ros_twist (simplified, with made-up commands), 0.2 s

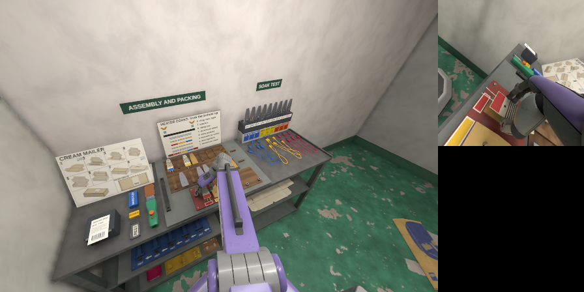R 464 -174 866, 3 2 -100, 31 95 3, 38, tips 15 21 122, 24 74 122, 7 74 123, -8 30 70, -17 31 62. Base. Camera 20 113 1618, 59 -52 -62, -66 -75 0

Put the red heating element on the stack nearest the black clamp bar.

twist: {linear: {x: 0.000, y: 0.005, z: -0.020}, angular: {x: 0.00, y: 0.00, z: 0.00}}
gripper: {position: 0.024}
thumb: {thumb_x: 0.000, thumb_y: 0.000, thumb_z: 0.000}
index: {index_x: 0.000, index_y: 0.000, index_z: 0.000}
middle: {middle_x: 0.000, middle_y: 0.000, middle_z: 0.000}
ring: {ring_x: 0.000, ring_y: 0.000, ring_z: 0.000}
little: {little_x: 0.000, little_y: 0.000, little_z: 0.000}
cmd_vel: {linear: {x: 0.000, y: 0.000}, angular: {z: 0.00}}
